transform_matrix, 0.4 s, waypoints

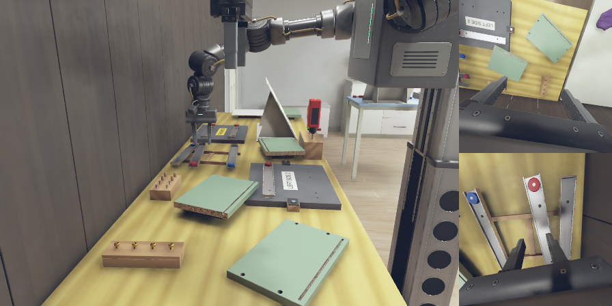R 635 -176 76, 0 0 -100, 99 12 0, 42. L 427 356 381, 0 0 -100, 0 100 0, 110. Base. Camera 335 978 396, 16 -94 -30, -99 -17 0
right matrix: -0.120 0.993 -0.005 0.635 0.993 0.120 0.003 -0.176 0.003 -0.005 -1.000 0.076; gripper: 0.042
left matrix: -1.000 -0.001 0.001 0.427 -0.001 1.000 0.000 0.356 -0.001 0.000 -1.000 0.381; gripper: 0.110
base: 0.000 0.000 0.000

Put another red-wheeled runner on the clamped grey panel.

right matrix: -0.125 0.992 0.002 0.659 0.992 0.125 0.002 -0.197 0.001 0.002 -1.000 0.058
left matrix: -1.000 -0.001 0.000 0.427 -0.001 1.000 0.000 0.356 0.000 0.000 -1.000 0.381
